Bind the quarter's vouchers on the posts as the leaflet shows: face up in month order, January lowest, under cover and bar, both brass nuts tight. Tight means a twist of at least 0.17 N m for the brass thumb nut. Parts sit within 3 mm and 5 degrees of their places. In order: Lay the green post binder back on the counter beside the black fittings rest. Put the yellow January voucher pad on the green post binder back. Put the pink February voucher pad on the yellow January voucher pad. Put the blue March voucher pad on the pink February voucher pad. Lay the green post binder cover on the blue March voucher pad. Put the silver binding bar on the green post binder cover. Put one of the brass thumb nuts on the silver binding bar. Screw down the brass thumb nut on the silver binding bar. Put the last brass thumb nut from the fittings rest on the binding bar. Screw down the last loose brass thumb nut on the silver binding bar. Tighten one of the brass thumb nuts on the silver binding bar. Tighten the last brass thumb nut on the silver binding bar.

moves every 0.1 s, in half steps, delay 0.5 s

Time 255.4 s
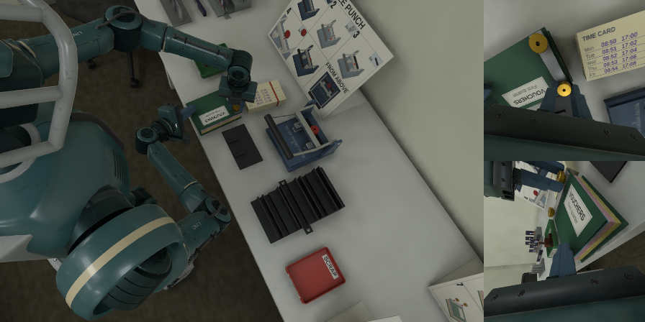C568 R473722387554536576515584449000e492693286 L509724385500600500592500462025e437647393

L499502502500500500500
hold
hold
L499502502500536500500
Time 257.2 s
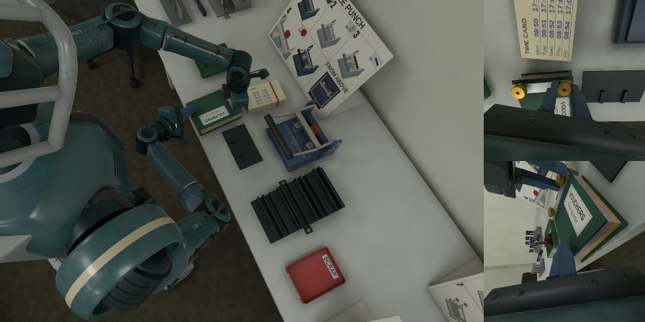C568 R473722387554537576515584449000e492692286 L509724385500600500518500402024e438647393

L500500503500512500500
L500500503500508500500
hold
hold
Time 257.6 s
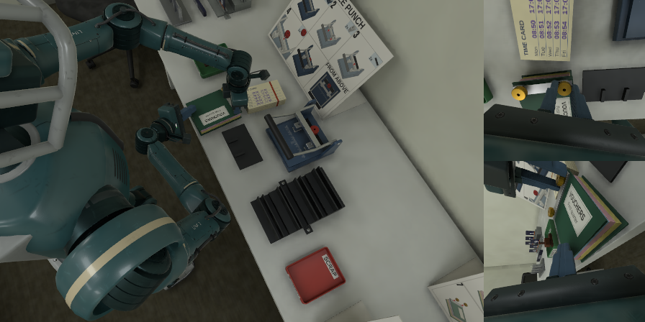C568 R473722387554536576515585449000e492692286 L509724385500600500512500401023e438647393

L500500503500502500515
hold
hold
L500500500
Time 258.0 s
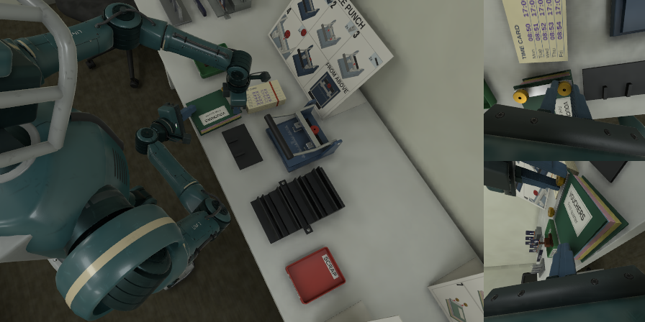C568 R473722387554536576515585449000e492692286 L509724385500600500505500400023e437647393

hold
hold
hold
L500484500
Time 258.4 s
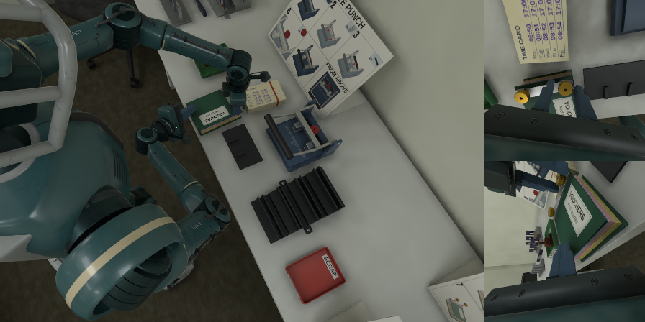C568 R473722387554537576515584449000e492692286 L509724385500600500505500400038e437647393

L498466503500498500500
L489458522500486500500e486468522
L478464543499472502500e474470528
L466480562500460500500e465488531
L462498569500456500500e461498529
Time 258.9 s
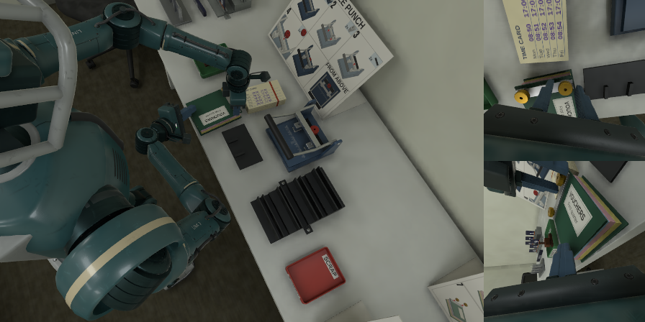C568 R473722387554537576515584449000e492692286 L509723385500600500505500400038e437646394

L468522556500464500500
L481538536500476500500
L490542517
L498534506500498500462
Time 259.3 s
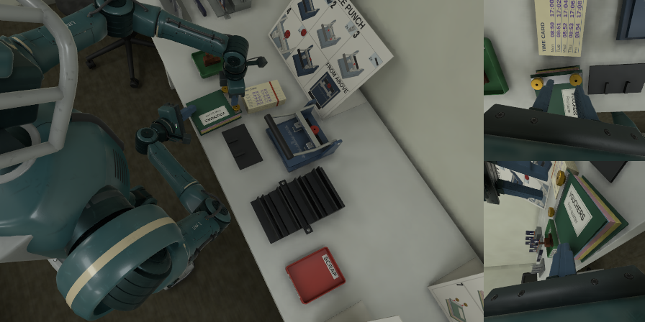C568 R473722387554537576515584449000e492693286 L505715394500600500523500403038e432641399

L502520501500500500500
hold
hold
hold
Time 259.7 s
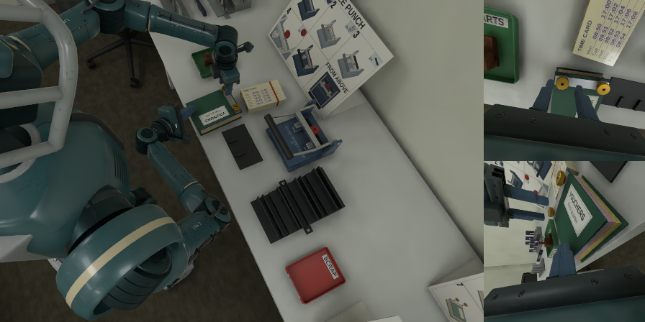C568 R473722387554537576515584449000e492693286 L500722402500600500541500409038e428644401

hold
L501500498500508500500
L501500498500516500500
L500500500500520500500
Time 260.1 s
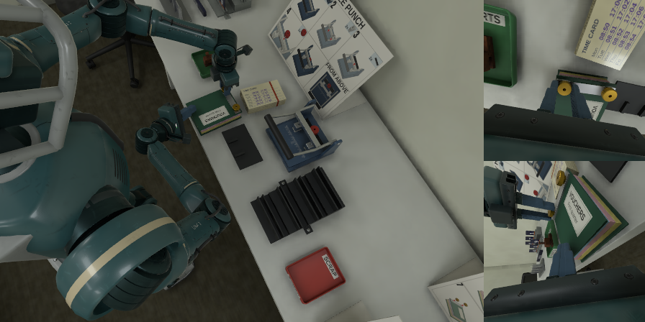C568 R473722387554537576515584449000e492693286 L500724402500600500541500409024e428645401

L500500500500520500500
L500500500500516500500
L502500501500512500500
hold
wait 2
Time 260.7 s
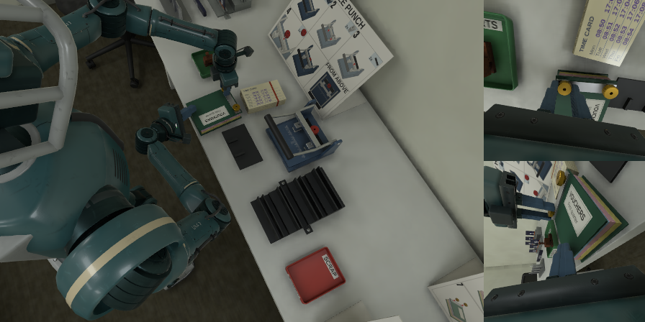C568 R473722387554536576515584449000e492693286 L500724402500600500532500405024e428646401

hold
L500500500500506500500
L500500500500512500500
L500500500500512500500
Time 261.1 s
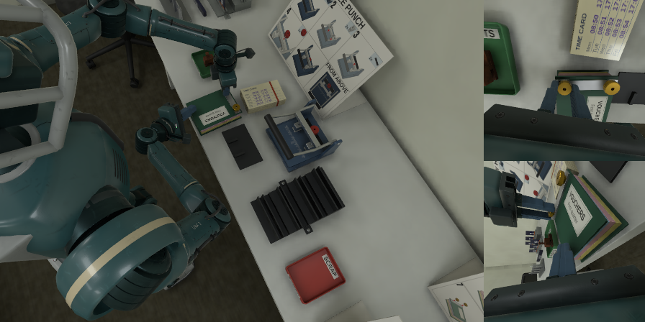C568 R473722387554536576515584449000e492693286 L500724402500600500525500403023e428646401

L500500500500510500500
L502500501500510500500
hold
L502500501502504501500
hold
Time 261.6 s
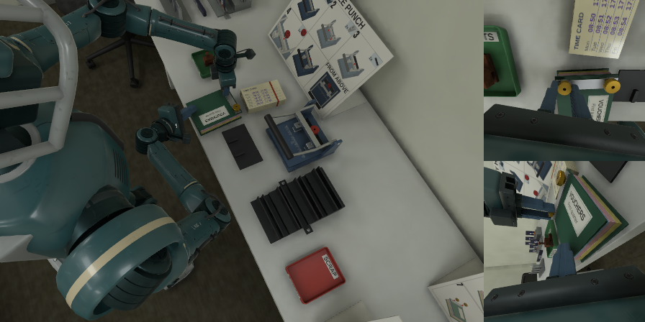C568 R473722387554537576515584449000e492693286 L500724402500600500520500402023e428646401

L500502500500502500500
hold
L500502500500500500515
L500502500500500500508
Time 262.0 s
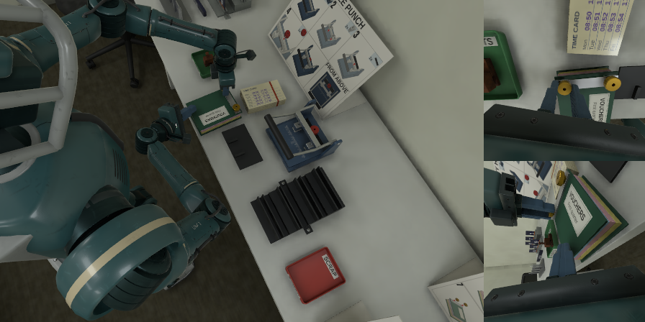C568 R473722387554536576515584449000e492693286 L500724402500600500515500401023e428646401

hold
L502500501
L502500501500496500500
L500500500500472500500
L500500500500446500500
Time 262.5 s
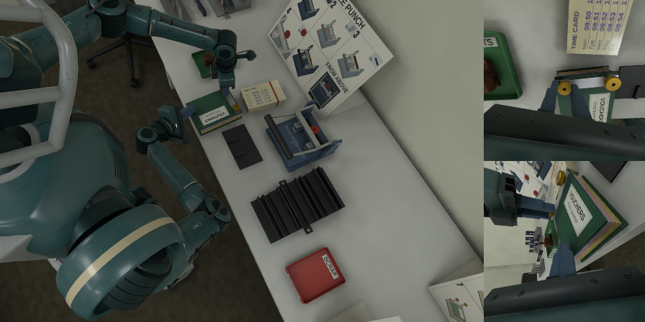C568 R473722387554536576515584449000e492693286 L500724402500600500515500401031e428646401

L500502500500432500500e503496500
L500502500500434500500
L502500501500460500500
L499500502500486500500
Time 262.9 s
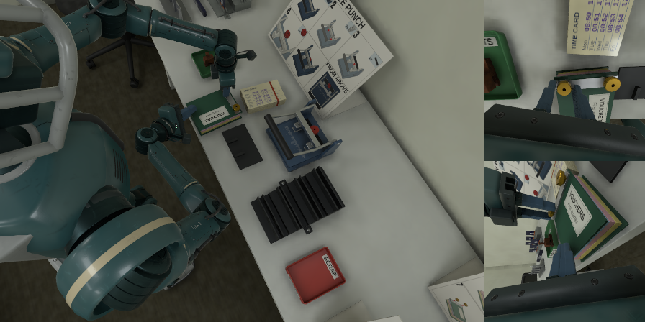C568 R473722387554536576515584449000e492693286 L500724402500600500523500403031e428646401

hold
L500500503500500500469
hold
hold
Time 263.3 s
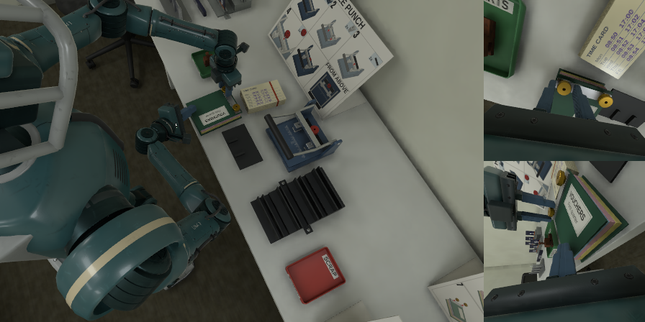C568 R473722387554536576515584449000e492693286 L500724402500600500561500421031e428646401

L500502500
L500502500500502500500
L500502500500508500500
L500502500500516500500
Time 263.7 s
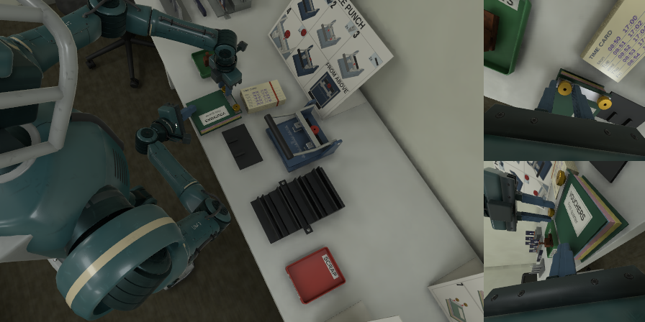C568 R473722387554536576515584449000e492693286 L500724402500600500562500422024e428646401

L500502500500520500500
L500502500500520500500
L500502500500516500500
L500502500500512500500
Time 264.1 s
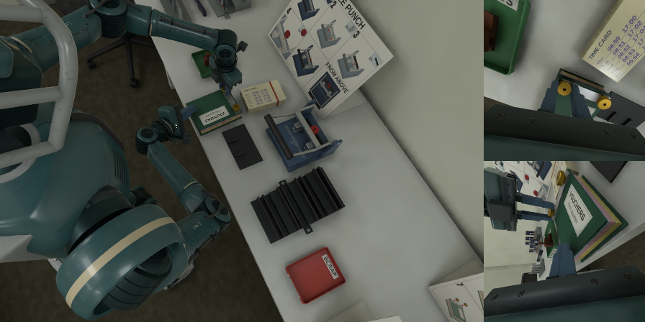C568 R473722387554536576515584449000e492693286 L500724402500600500561500421023e428646401

hold
hold
L500502500500510500500
L500502500500518500500
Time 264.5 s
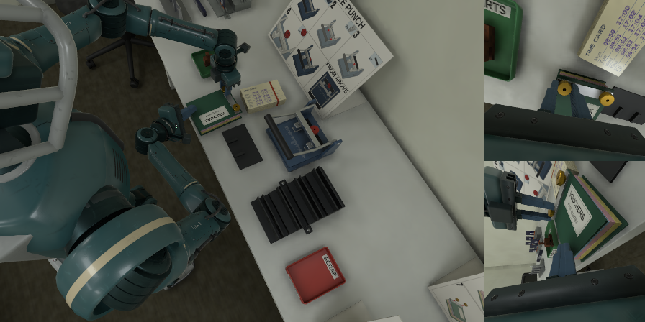C568 R473722387554536576515584449000e492693286 L500724402500600500550500414023e428646401

L500502500500520500500
L500502500500518500500
L500502500499516502500
L500502500499512502500
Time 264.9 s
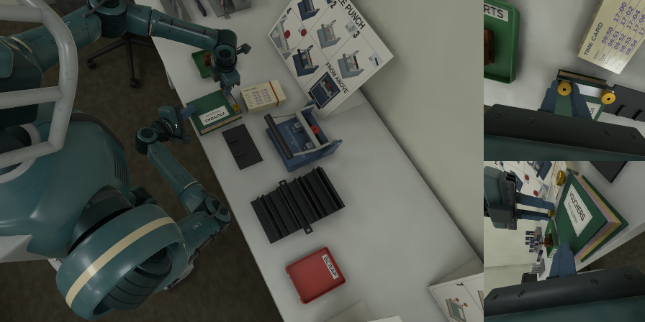C568 R473722387554536576515584449000e492693286 L500724402500600500546500411023e428646401

hold
L500502500500504500500
hold
hold
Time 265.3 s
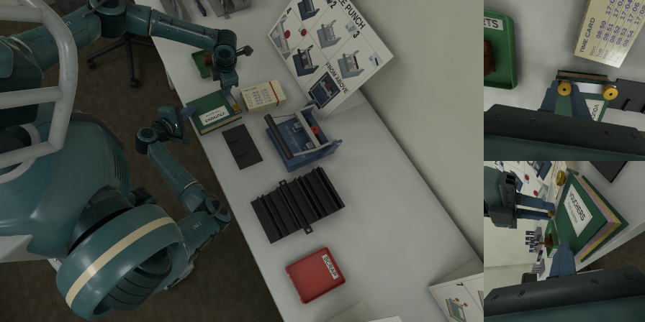C568 R473722387554536576515584449000e492693286 L500724402500600500535500406023e428646401

L500502500500502500515
L500502500500500500508
hold
hold
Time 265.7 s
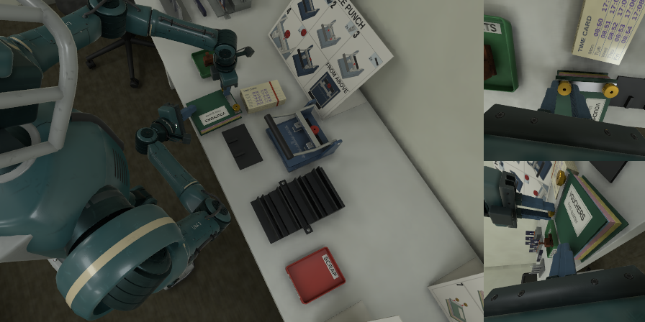C568 R473722387554536576515584449000e492693286 L500724402500600500532500405023e428646401

L502500501500480500500
L502500501500444500500
L500500500500416500500e500496500
L500500500500408500500
L502500501501408498500
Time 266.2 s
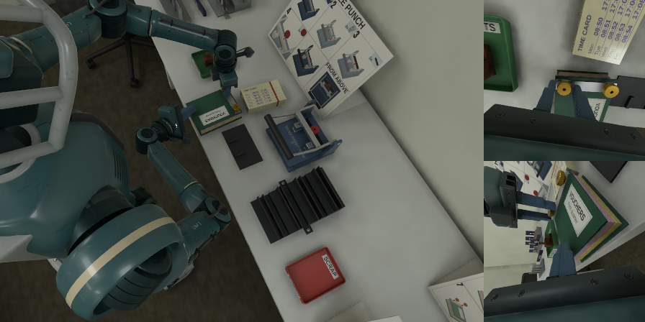C568 R473722387554536576515584449000e492693286 L500724402500600500532500405031e428646401

L500502500501406498500
L499500502500426500500
L499500502500464500500
hold
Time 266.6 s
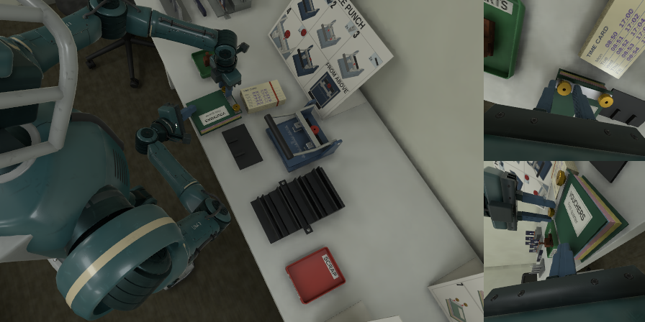C568 R473722387554537576515584449000e492692286 L500724402500600500570500429031e428646401

hold
L503500500500502500469
hold
hold
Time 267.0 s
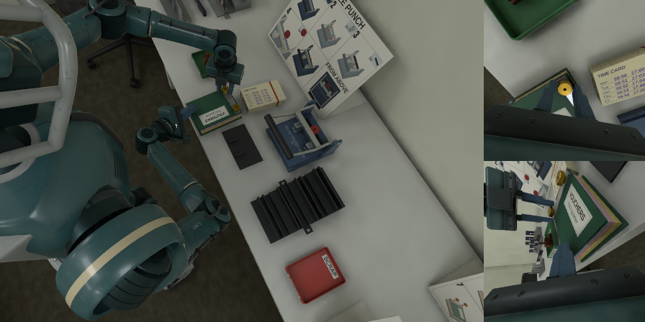C568 R473722387554536576515584449000e492693286 L500724402500600500598500479031e427647401

hold
L500502500499512502500
L500502500499536502500
L499502502500554500500e503492502
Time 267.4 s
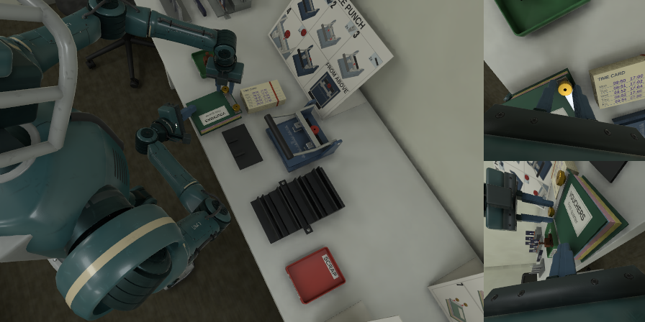C568 R473722387554536576515584449000e492693286 L500724402500600500598500480024e427647400

L499502502500560500500
L500502500502560501500
L500502500500558503500
L500502500499546502500
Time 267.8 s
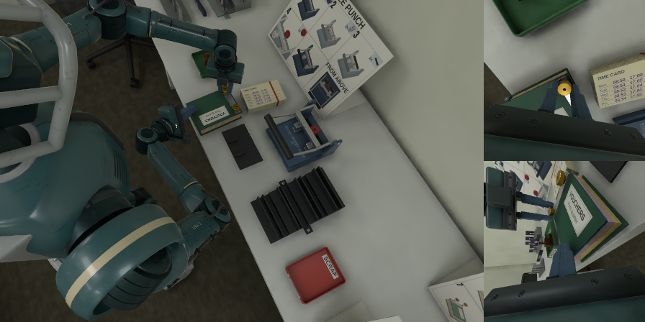C568 R473722387554536576515584449000e492693286 L500724402500600500596500473023e428647400

L500500500500524500500
hold
hold
L500500500500522500500
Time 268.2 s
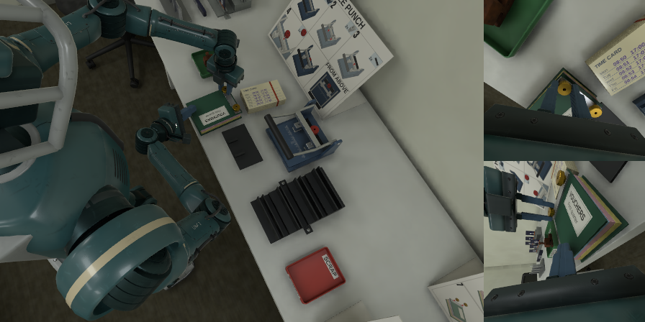C568 R473722387554536576515584449000e492693286 L500724402500600500577500436023e428646401

L500500500499540502500
L500500500499548502500
L500500500500546500500
L500500500500534500500
